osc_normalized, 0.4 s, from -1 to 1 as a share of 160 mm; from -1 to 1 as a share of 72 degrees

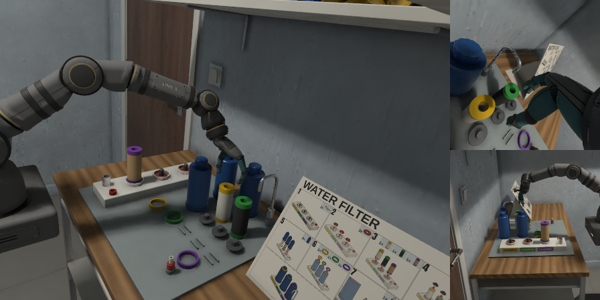R 603 -231 202, 0 1 -100, 30 -96 -1, 62, tips 13 2 105, 20 77 106, 5 77 106. Base. Camera 66 -805 608, 61 69 -39, 78 -62 12

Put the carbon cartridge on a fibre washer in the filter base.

[0.104, -0.205, -0.211, -0.003, 0.004, 0.029, -0.54, 0.000, 0.000, 0.000, 0.000, 0.000, 0.000, 0.000, 0.000, 0.000, 0.000, 0.000, 0.000]
